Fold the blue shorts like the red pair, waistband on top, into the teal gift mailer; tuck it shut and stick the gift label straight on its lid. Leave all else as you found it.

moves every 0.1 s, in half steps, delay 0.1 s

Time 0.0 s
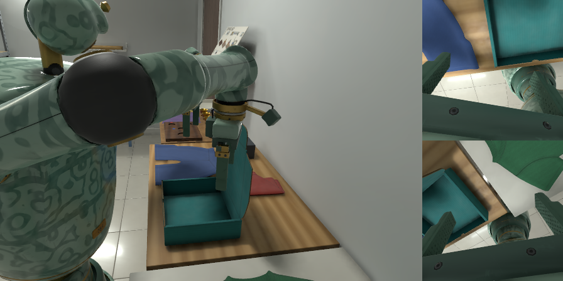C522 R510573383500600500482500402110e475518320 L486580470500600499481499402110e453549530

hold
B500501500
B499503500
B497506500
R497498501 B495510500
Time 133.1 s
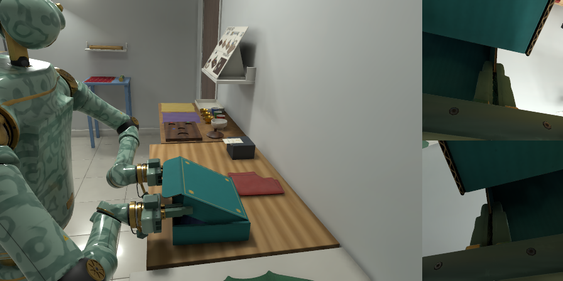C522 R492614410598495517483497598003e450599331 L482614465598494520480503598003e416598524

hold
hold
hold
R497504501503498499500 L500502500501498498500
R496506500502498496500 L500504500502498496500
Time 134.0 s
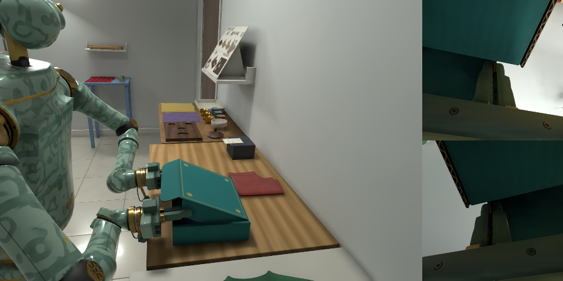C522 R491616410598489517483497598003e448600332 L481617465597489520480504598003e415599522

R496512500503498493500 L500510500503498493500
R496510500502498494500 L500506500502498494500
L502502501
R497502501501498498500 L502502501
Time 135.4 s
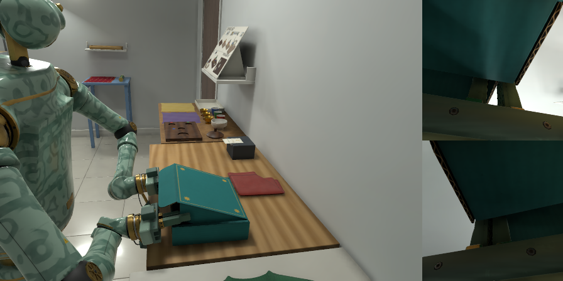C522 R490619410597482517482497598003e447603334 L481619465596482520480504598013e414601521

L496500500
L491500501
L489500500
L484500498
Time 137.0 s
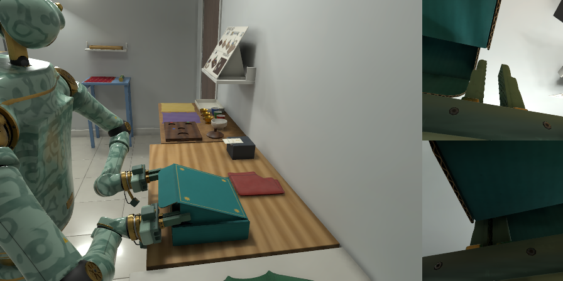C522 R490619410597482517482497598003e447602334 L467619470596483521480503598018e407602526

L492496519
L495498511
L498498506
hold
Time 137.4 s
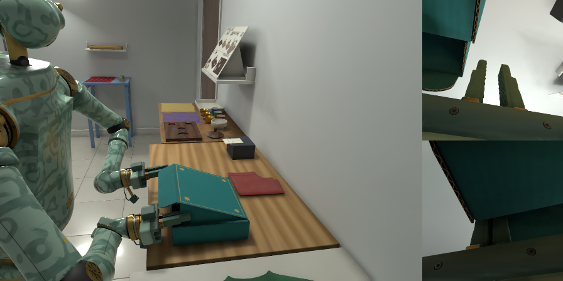C522 R490619410597482517482497598003e447602334 L466619473596482521480503598018e404600529

hold
L500500500
hold
hold
L501500498
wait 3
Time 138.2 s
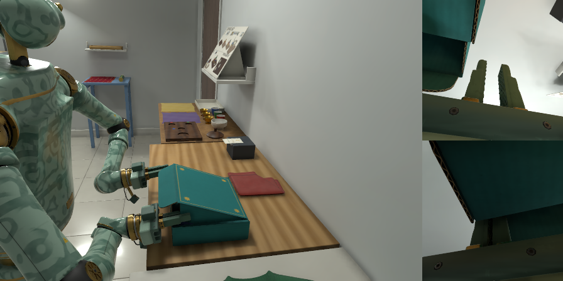C522 R490619410597482517482497598003e447602334 L466619473596482521479503598018e404600529

L499498508497498501500
L498498516495498502503
L498496525492496503500
L501494535489494506500
L500494541486494507500e488480525
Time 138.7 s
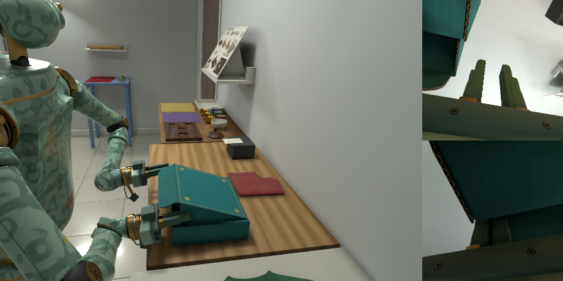C522 R490619410597482517482497598003e447602334 L466619477596485523478506597021e403599531

L501494544484492507500e488478525
L503494540484492508500
L504494532484492508503
L509494525482490508500
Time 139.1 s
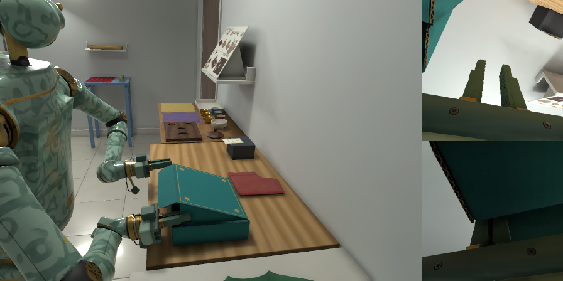C522 R490619410597482517482497598003e447602334 L467618486595494529472516595021e400595537

L513496521481490509500
L518496520478488511500
L522496520476488512503
L525496519473488513500
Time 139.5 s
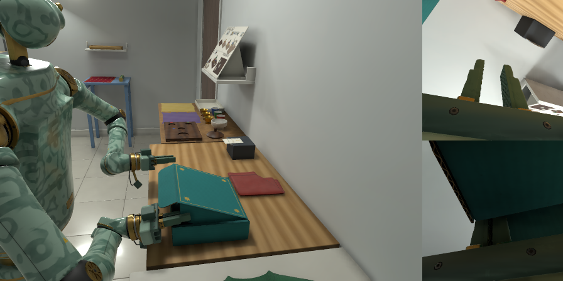C522 R490619410597482517482497598003e447602334 L470617491593505537463527589024e398593538

L525496519473486513500
L525498517473486513500
L524498514472486515503
L520496510472488515500
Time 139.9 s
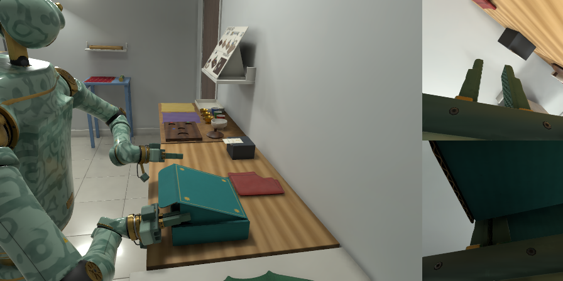C522 R490619410597482517482497598003e447602334 L476616495588523543452540578027e399593538

L517496505473488513500
L514498502475488514500e516500493
L513498501475486514500
L511496500473486513500
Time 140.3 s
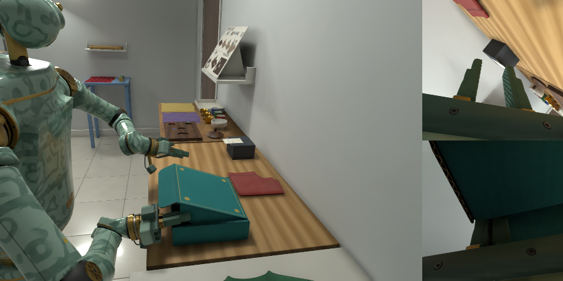C522 R490619410597482517482497598003e447602334 L480616496580541544440548564030e402593537

L509498499473488513500
L509498499473488513500
L510496496473486513503
L510496496472486515500
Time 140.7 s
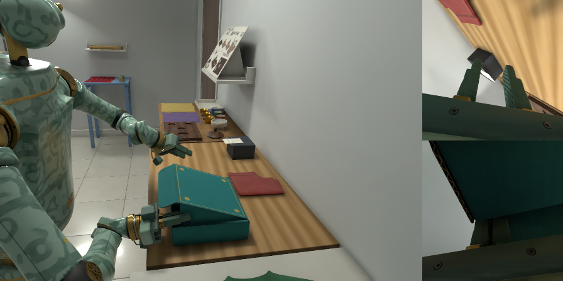C522 R490619410597482517482497598003e447602334 L482616497572555542431553549030e404594535

L509498495472486515500
L509498495473486513500
L507498492475488514500
L507498492476488512500
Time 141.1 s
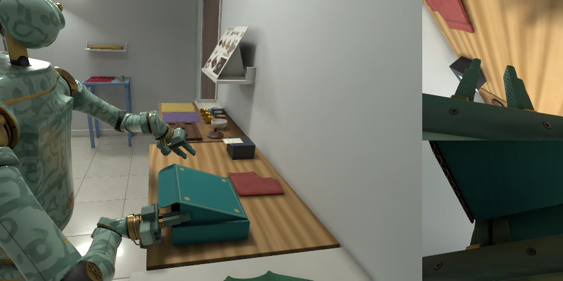C522 R490619410597482517482497598003e447602334 L484615495560572535420553528033e408595532

L507498492476488512500
L506498492478488511500
L504496491481490509503
L505496489482492508500
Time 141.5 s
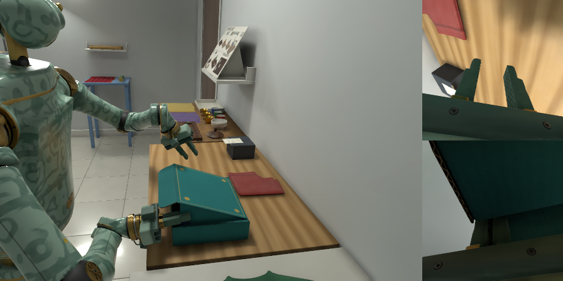C522 R490619410597482517482497598003e447602334 L486615494551582527414549513033e412594530

L503496488484492508500
L499492487486494507500
L496486483489494506500
L491480475489494506500
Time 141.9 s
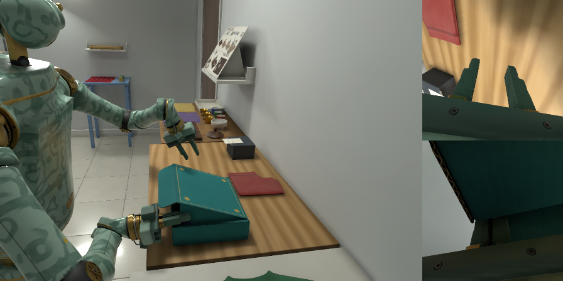C522 R490619410597482517482497598003e447602334 L486614491543589518410544500036e415593529

L486474471489494506500
L483470467490494504500
L481466462490496504503
L480464459490496504500
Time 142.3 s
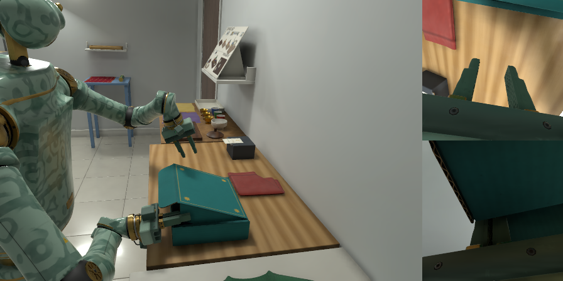C522 R490619410597482517482497598003e447602334 L484609485539591512408540493036e419589529

L478466459490496504500
L479468457491496505500
L480472455494496504500e530448500
L481480456495498502500e528456496
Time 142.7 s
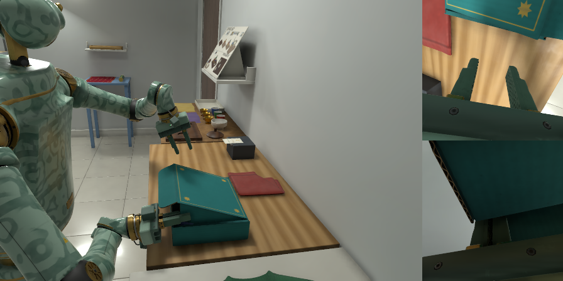C522 R490619410597482517482497598003e447602334 L480602477536593507408536488039e425580529

L484486459e524472488
L486494455497500501500e525484480
L489500452e526490474
L489504448e528494468
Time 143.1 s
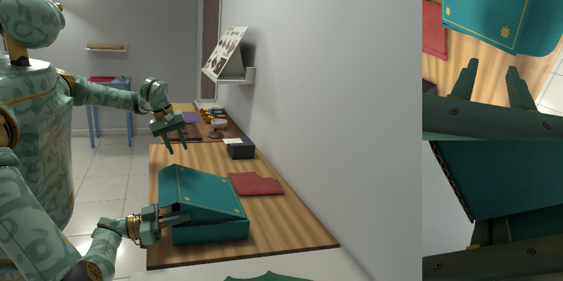C522 R490619410597482517482497598003e447602334 L476599466534594505407535486039e431573527

L490506446e528496464
L490508444e529496460
L491508442500500500503e529496456
L493510443
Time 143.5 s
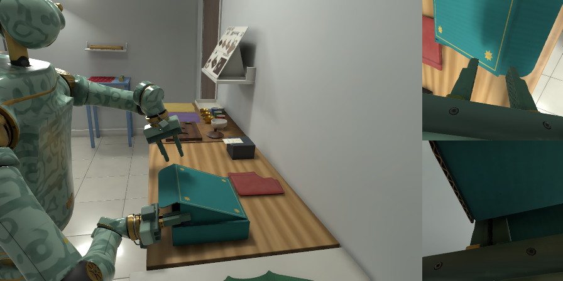C522 R490619410597482517482497598003e447602334 L473600455534594505407535486039e437572519

L493510448
L495508455
L494506461
L496504472
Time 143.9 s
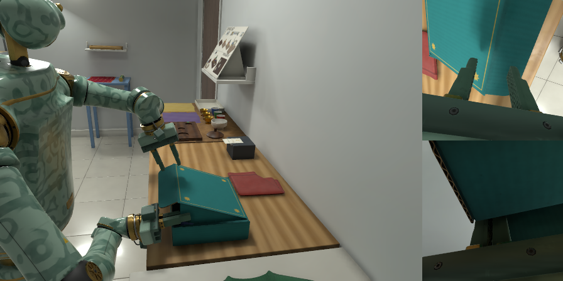C522 R490619410597482517482497598003e447602334 L472602443534594506407534486042e442571510

L498502484
L499500493
L499500497
hold
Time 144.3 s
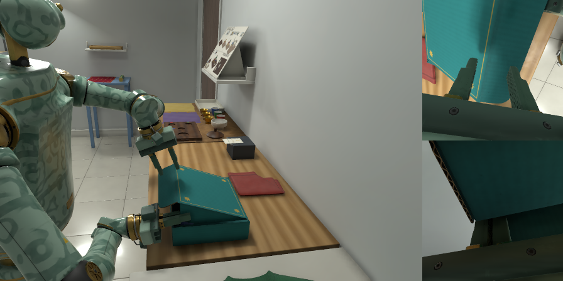C522 R490619410597482517482497598003e447602334 L471603439534594505407534486042e444570506

hold
L499502497
L500504496
L502508496
L502512494501498498500
